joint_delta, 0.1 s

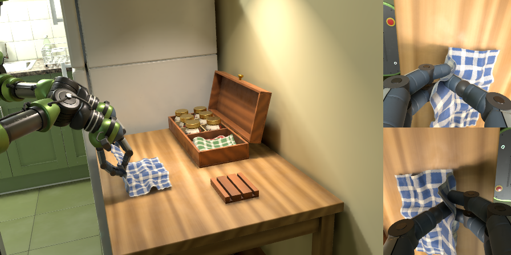R joints -48 -31 122 -47 -58 -118, 332 -86 80, 27 0 -96, -96 1 -27, 0, tips 0 1 142, 12 9 145, -12 8 145. L joints -44 -32 123 -45 -54 -121, 333 99 80, 27 0 -96, 96 0 27, 0, tips 0 3 141, 12 -4 143, -12 -4 144. Torso joints 705. Base. Camera 263 -1073 522, 26 91 -33, 95 -29 -7

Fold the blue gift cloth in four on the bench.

R595556498637480341501t500522484i500480490m500480490 L595558499652469326501t500482488i500514493m500517491 B500500500
